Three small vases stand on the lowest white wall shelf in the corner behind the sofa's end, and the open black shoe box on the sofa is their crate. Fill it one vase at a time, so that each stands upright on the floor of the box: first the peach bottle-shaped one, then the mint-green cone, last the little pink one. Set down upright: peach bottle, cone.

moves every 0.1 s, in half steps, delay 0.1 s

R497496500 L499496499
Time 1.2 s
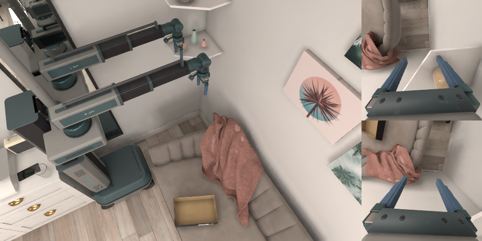C560 R520792474500600500457500590080e497729462 L484792549500600500458500591080e461729539

R491496511501498499500 L485496495
R482496528503494494500 L465496492
R469494548505492490500 L440496485500498500500
R457494565505488487500 L420496479500496500500
R451492579507486488500 L407496474
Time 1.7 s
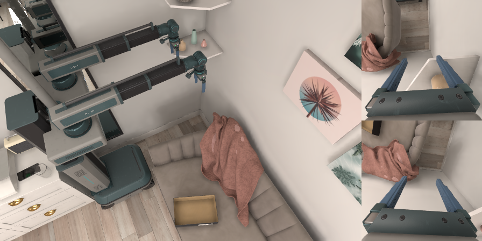C560 R516792481504600502453500588080e492729466 L475792547500600500457500590080e454729538

R449492586509486486500 L402496471500496500500
R447492590509486486500 L399496468
R446490589507484488500 L399496468500496500500
R447490590509484489500 L398496467
R449490592509484489500 L398496464500496500500
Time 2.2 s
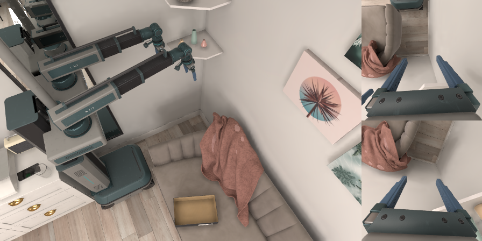C560 R502790505515598510441501581080e474728481 L449791540500600500454500589080e429728530

R450490590510484490500 L398498464
R450490590509484492500 L399498463500496500500
R452490592507486493500 L404498461
R452490595507486493500 L408496463501496501500
R456490593507484493500 L419496466
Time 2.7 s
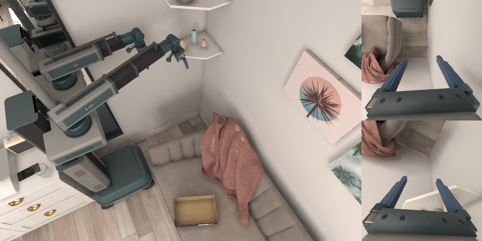C560 R490789530521596520431500572080e460729498 L423791531501600500451500587080e403729520

R459492596506484495500 L430496469499498501500
R469492590506488497500 L444496475
R479494577504490499500 L458498482500498500500
R490496559501492499500 L475498488
R499496542
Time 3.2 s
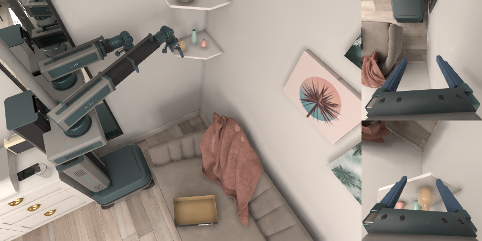C560 R482788555522594526422500563080e452729518 L407791525500600500449500586080e386729512

R503496524 L497498497
R504496510
hold
hold
hold
R499496499
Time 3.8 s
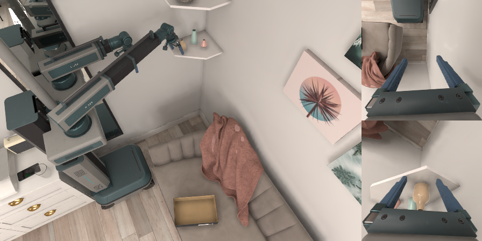C560 R483788559522594526422500563080e453729522 L407791525500600500449500586080e385729512

hold
R497496497
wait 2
R500496500
R507496510503498500500
R513494523
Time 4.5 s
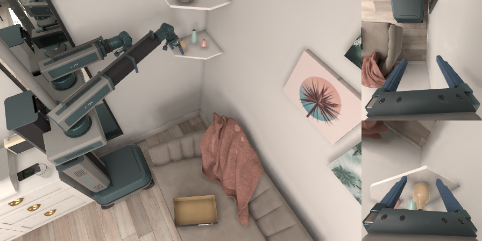C560 R483788559522594527422500563080e453729522 L407791525500600500449500586080e385729512

R522494532501500499500
R524494538501500499500
R524496535
R520496528
R515496519
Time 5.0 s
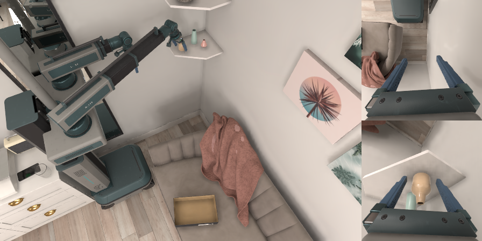C560 R489787569522593528422500562080e460729531 L407791525500600500449500586080e385729512

R511496512
R505496506
hold
R499496499501500499494
hold
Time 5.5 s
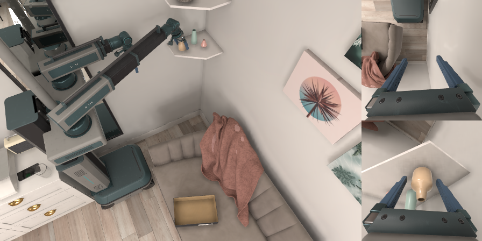C560 R491787571522593528422500562080e462729533 L407791525500600500449500586080e385729512

hold
R497496497500500500494
R497496497500500500494
R499496499500500500494
R499496499500500500494
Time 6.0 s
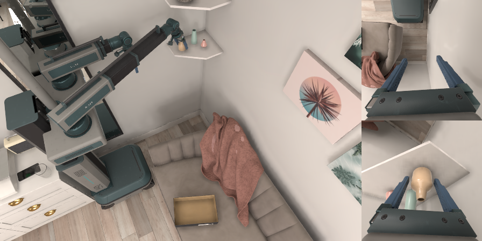C560 R491787571522593528422500562064e462729533 L407791525500600500449500586080e385729512

R499496499500500500494
R499496496500500500494
R499496496500500500494
R499496499500500500494
R499496499500500500494
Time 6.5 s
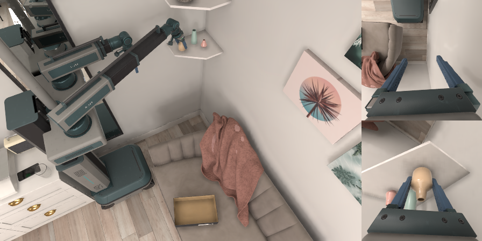C560 R491787571522593528422500562052e462729533 L407791525500600500449500586080e385729512

hold
R497496497500500500494
hold
R497492497504500496500
R497486494510500493500
R493480490515500489500
R492474488517500486500
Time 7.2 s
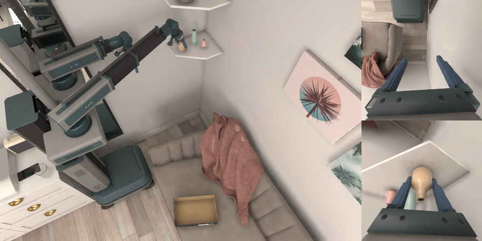C560 R491786570525591532422500562051e459729528 L407791525500600500449500586080e385729512

R489474485517500486500
R488478484515500489500
R491486487
hold
R499496499
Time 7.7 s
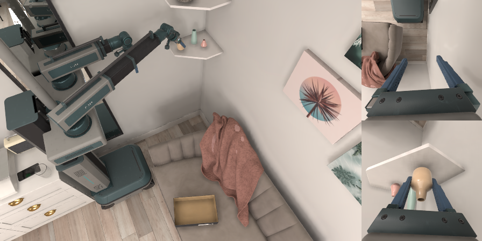C560 R489782567533585542422500562051e452729521 L407791525500600500449500586080e385729512

hold
hold
hold
R493496469500508500500
R486496439500518500500
R485494408500530500500
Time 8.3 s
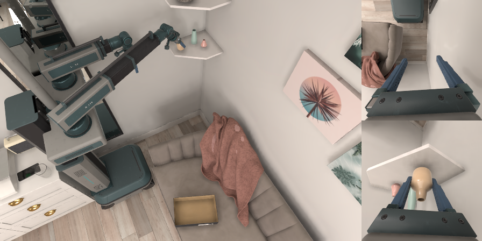C560 R488782566534585541423500564051e452729520 L407791525500600500449500586080e385729512

R488496391500538500500
R493496381500542500500
R497498380499544501500
R497498382499546501500
R497498382499546501500
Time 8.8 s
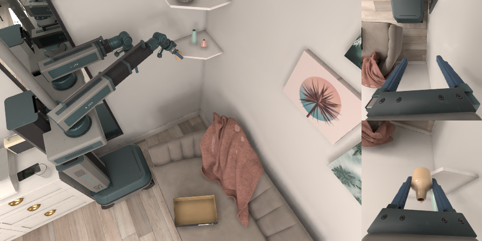C560 R486782538545585528448499586051e441729501 L407791525500600500449500586080e385729512

R495498384499544501500
R497498385499544501500
R497498385499546501500
R497498385499546501500
R497500385499546501500
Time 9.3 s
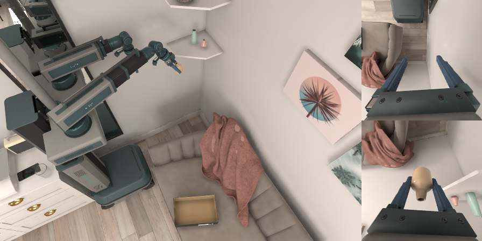C560 R485782508552585507487500599051e436729484 L407791525500600500449500586080e386729512

R495500387500544503500
R495500387500544503500
R495498389500544503500
R495498392501546501500
R495498389501546501500
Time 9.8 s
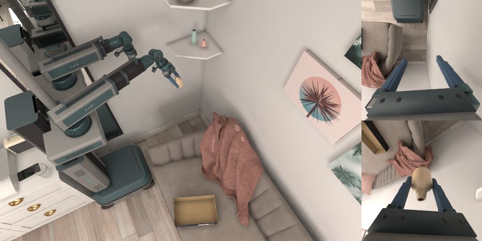C560 R484783478548586486528500596051e435729469 L407791525500600500449500586080e386729512

R494498391500544503500
R494498391500544503500
R494498391501546501500
R494498391501546501500
R495500392501544501500
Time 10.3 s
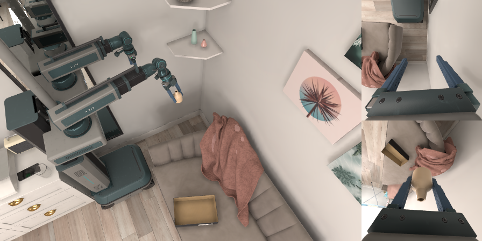C560 R483784449537587469565499576051e439729454 L407791525500600500449500586080e386729512

R494500394501544501500
R494500394501544501500
R492498395501544501500
R494498396501544501500
R494498396501544501500
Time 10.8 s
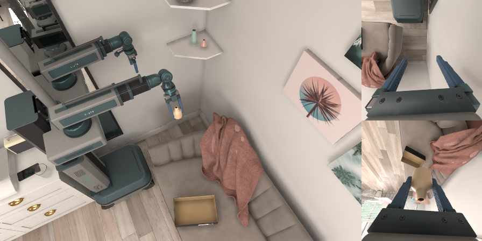C560 R482784421520589459590500543051e446729436 L407791524500600500449500586080e386729512

R494500396501544501500
R494500396503546500500
R493500399503544500500
R493498399501544499500
R493498399501544499500
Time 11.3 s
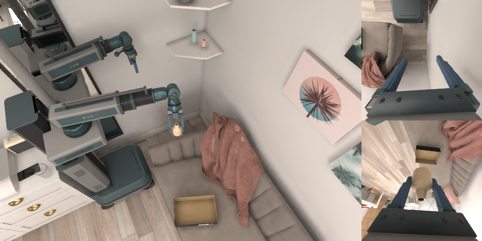C560 R480785390500590457600500499051e456729411 L407791524500600500449500586080e386729512

R493498399503546500500
R495500401503544500500
R495498398501544499500
R493498399501544499500
R495500401501544499500
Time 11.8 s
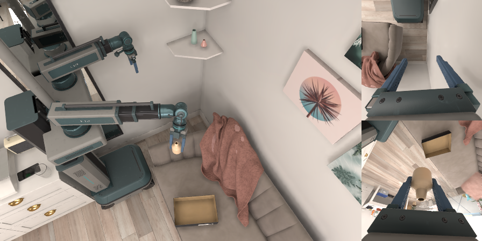C560 R479786366485591461593500463051e464729391 L407791524500600500449500586080e386729512

R496500402503544497500
R498500404503544497500
R496498405501544499500 L497498500
R496498402501544499500
R498498404500544497500
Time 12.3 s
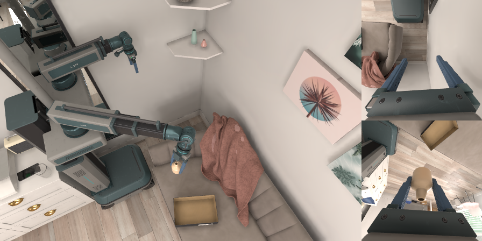C560 R479787338471592474567500426051e473729357 L407791524500600500449500586080e385729512

R497498407500542497500
R498498419500538497500
R498498433500532497500
R497498450500524497500
R497498465501516499500
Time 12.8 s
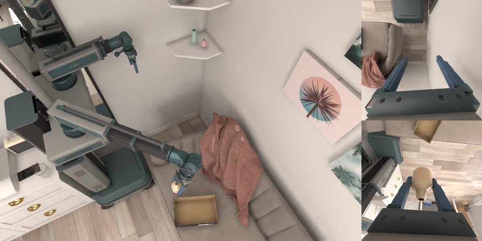C560 R478787316466593486537500407051e476729334 L407791524500600500449500586080e385729512

R498496483
R497496494500502500500
hold
hold
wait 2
R499500501 L497502500
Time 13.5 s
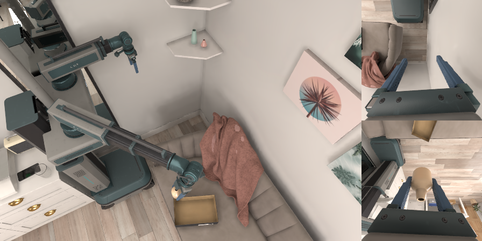C560 R478787312466593489532500405051e477729331 L407791524500600500449500586080e386729512

R499506501 L497508500
R497514500e499516501 L499514501e500516500
R496520501e499524501 L499522501e501524501
R496526501e499530501 L496528501e500530500
R499532501e500536500 L496534501e500536500
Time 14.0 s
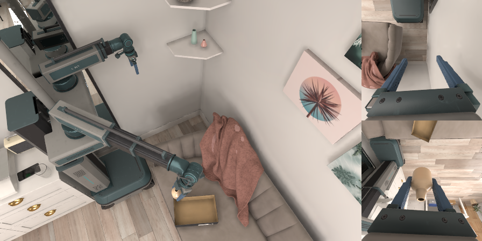C560 R478792312466593489533500405051e477733331 L407796524500600500449500586080e386733512

R499538501e499540499 L497540500e500540500
R499546501e497544500 L499546501e501544501
R497552500e493546498 L499554501e501546501
R497554500e493546498 L499556501e500546500
R497552500e494546500 L497556500e500546500
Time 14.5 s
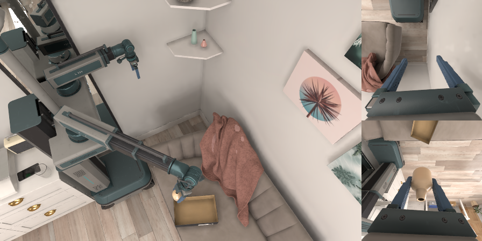C560 R478804312467594489533500405051e476745330 L408808524500600500449500586080e386745512

R499552501e497544500 L497556500e500544500
R499552501e497546500 L497556500e500546500
R497552503e499544501 L497556500e500544500
R496554501e497544500 L496558501e500544500
R497552500e497544500 L497556503e501544501
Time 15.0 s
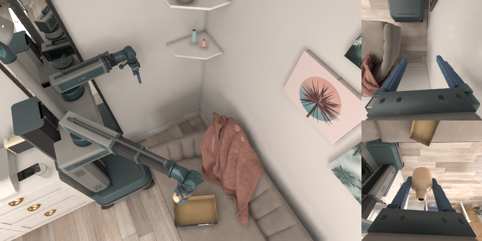C560 R478817312467594489533500405051e476758330 L407821524500600500449500586080e385758512

R497552500e499544499 L499556501e501544501
R499552501e499544501 L499556501e501544499
R499552501e499544501 L497556500e500544500
R499554501e497544500 L497558500e500544500
R497550500e499544501 L497556500e500544500
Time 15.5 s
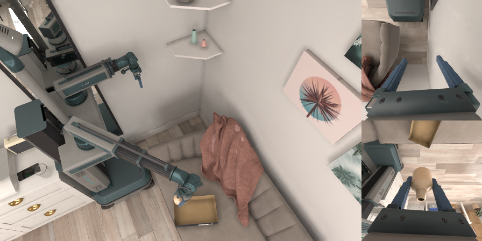C560 R478829312467594489533500405051e476770330 L407833524500600500449500586080e385770512

R497552500e499546501 L499556501e501546501
R499552501e499544501 L499556501e501544501
R499554501e497546500 L499558501e500546500
R499554501e497544500 L497558500e500544500
R497550500e499544501 L497554500e500544500
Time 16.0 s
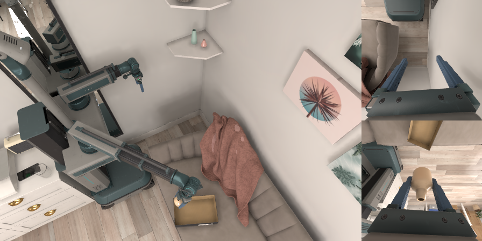C560 R478841312467594489533500405051e476780330 L407844524500600500449500586080e386780512

R497550500e499546501 L497556500e500546500
R499552501e499544501 L499556501e500544500
R499552501e499544501 L499556501e501544501
R499554501e496544501 L499558501e500544500
R497552500e497546500 L497558500e500546500
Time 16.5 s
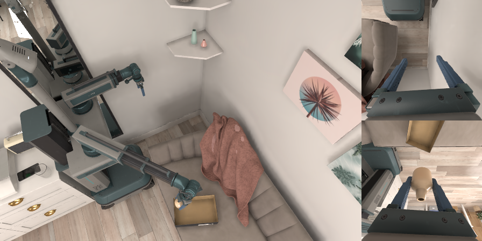C560 R478853312467594489533500405051e476793330 L407857524500600500449500586080e386793512

R497550500e499544501 L497556500e500544500
R497552500e499544501 L497556500e500544500
R499552501e497544500 L499556501e501544501
R499552501e499546501 L499556501e501546501
R499552501e499546501 L499558501e500546500
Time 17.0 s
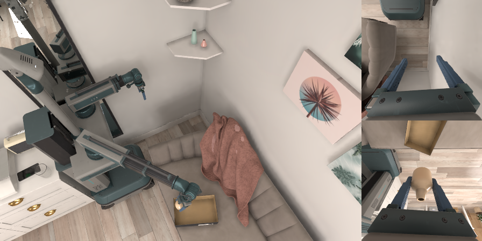C560 R478867312467594489533500405051e476808330 L407871524500600500449500586080e386808512

R499552501e497544500 L497556500e500544500
R497552500e497544500 L497556500e500544500
R497550500e499544501 L499556501e500544500
R499550501e500544500 L499554501e501544501
R499544501e501544501 L499548501e500544500
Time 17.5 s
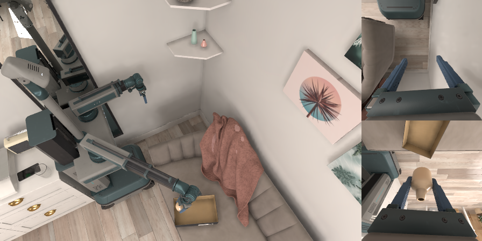C560 R478878312467594489533500405051e476818330 L407882524500600500449500586080e386818512

R499538501e506544503 L497542500e500544500
R499528501e504534502 L497532500e500534500
R497518500e500522500 L499520501e500522500
R497510500e499514499 L499512501e501514501
hold
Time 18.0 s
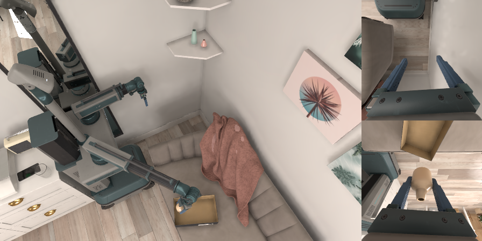C560 R478887312466593489533500405051e477828331 L407891524500600500449500586080e386828512

hold
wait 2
R500498500
R499502501 L499504499
R497510500e500512500 L499510499e501512499
R497518500e500522500 L499520501e500522500
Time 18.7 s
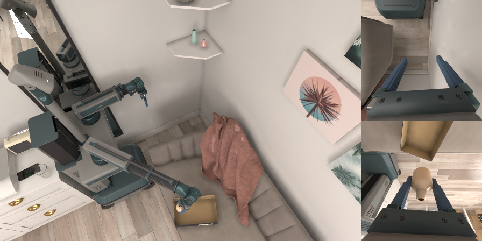C560 R478888312466593489533500405051e477830331 L407892524500600500449500586080e385830512

R497524500e500528500 L499526501e501528501
R499532501e500536500 L499534501e500536500
R499540501e500540500 L499542501e500540500
R500548500e497544500 L499548501e500544500
R500554500e493546498 L497556500e500546500
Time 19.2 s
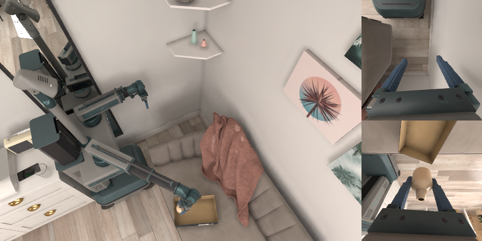C560 R478898312466593489533500405051e477839331 L407902524500600500449500586080e386839512

R499554501e493544498 L497556500e500544500
R497554500e494544500 L499556501e500544500
R497554500e497544500 L499558501e501544501
R499552501e499546501 L500556500e500546500
R499550501e501544501 L499556499e501544499
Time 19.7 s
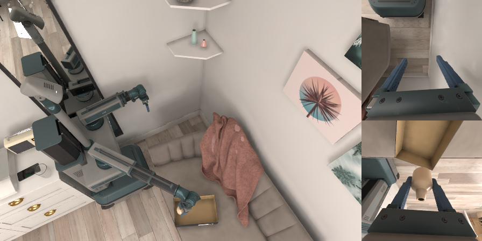C560 R478910312467594489533500405051e476849330 L407913524500600500449500586080e386849512

R499550501e500544500 L497556500e500544500
R499550501e500546500 L497556500e500546500
R499552501e500546500 L499556501e501546501
R500552500e497544500 L499556501e501544501
R500552500e499544499 L499556501e501544501
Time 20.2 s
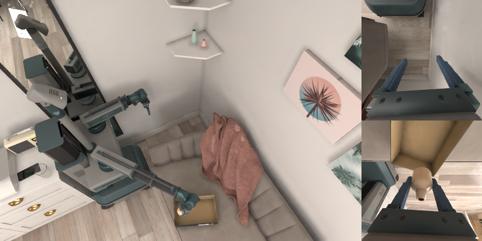C560 R478922312467594489533500405051e476862331 L407926524500600500449500586080e385862512

R499552501e497544500 L500556500e500544500
R497552500e497546500 L500556500e501546499
R497552500e497546500 L499556501e500546500
R500552500e499544499 L497556500e500544500
R499552501e500544500 L497556500e500544500
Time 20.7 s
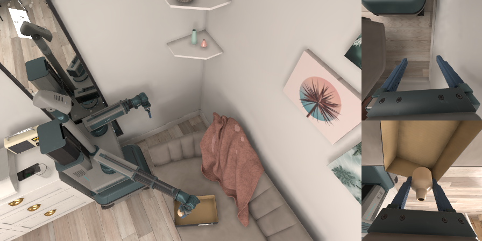C560 R478936312467594489533500405051e476877330 L407940524500600500449500586080e385877512

R499552501e497544500 L500558500e500544500
R499552501e499544501 L500556500e501544501
R500552500e499544499 L499556501e500544500
R500552500e499546499 L497556500e500546500
R499550501e500544500 L499556501e500544500
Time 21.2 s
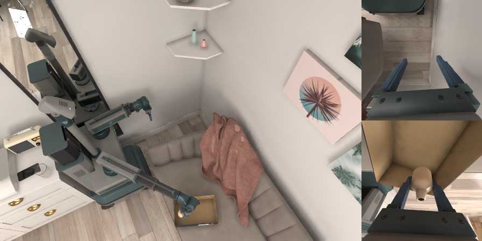C560 R478948312467594489533500405051e476889330 L407952524500600500449500586080e385889512

R499552501e497546500 L500556500e500546500
R499552501e497546500 L500556500e500546500
R499550499e499544499 L497556500e500544500
R499550499e500546500 L499554501e500546500
R500544500e503544500 L499548501e500544500
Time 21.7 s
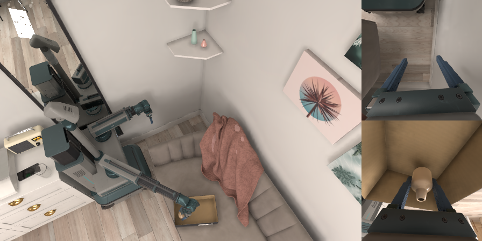C560 R478960312467594489533500405051e476899330 L407963524500600500449500586080e385899512

R499536501e506542503 L500540500e500542500
R499524501e503530503 L499528499e500530500
R500512500e500516500 L500514500e500516500
R500504500e499506499 L499504501
R500500500
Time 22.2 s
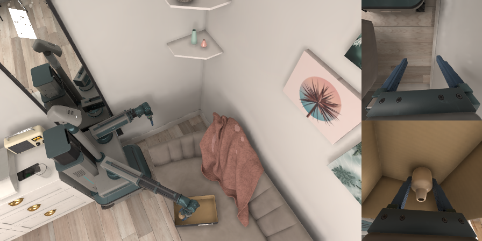C560 R478967312466593489533500405052e477909331 L407971524500600500449500586080e386909512

hold
hold
R500500500500500500516
hold
hold
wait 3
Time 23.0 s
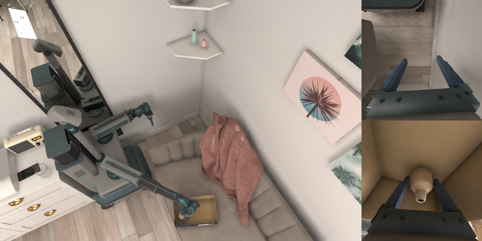C560 R478968313466593489533500405067e477909331 L407972524500600500449500586080e385909512

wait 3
R500492500 L500494500
R500486500e497488500 L500486500e500488500
R499478501e497480500 L499478499e500480500
R497470500e497472500 L497470500e500472500
R499462499e497464500 L499462501e500464500
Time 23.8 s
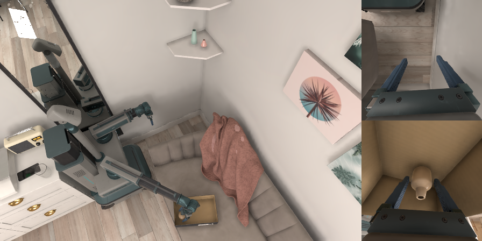C560 R478965312466593489533500405067e477907331 L407969524500600500449500586080e386907512

R500456500e500458500 L499456501e501458501
R499450501e501458501 L500450500e500458500
R499444501e503456503 L500444500e500456500
R500440500e504454502 L500440500e500454500
R500442500500500497500e503456500 L497442500e500456500
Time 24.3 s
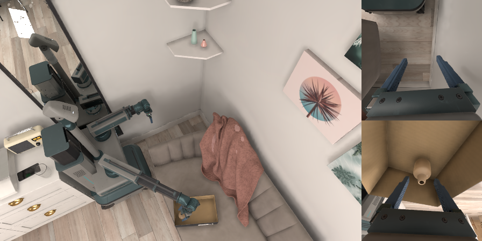C560 R478954312465593488533500405067e477896331 L407959524500600500449500586080e386896512

R497442500e500456500 L497440500e500456500
R497442500e500456500 L499440501e500456500
R499444501e501456499 L500442500e501456501
R499440501e503456500 L500438500e500456500
R499440501e503456500 L499438501e500456500
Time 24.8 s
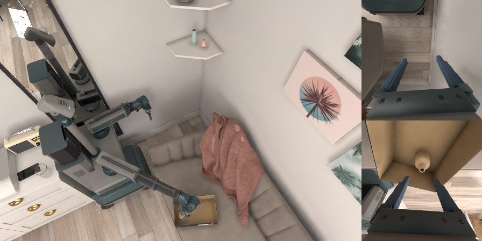C560 R478940312465593488533500405067e478881331 L407945524500600500449500586080e386881512

R500442500e503456500 L499438501e500456500
R500440500e501456499 L499438501e500456500
R499444499e500456497 L499442499e500456500
R497444500e499456499 L499442499e500456500
R497442500e500456500 L499440501e500456500
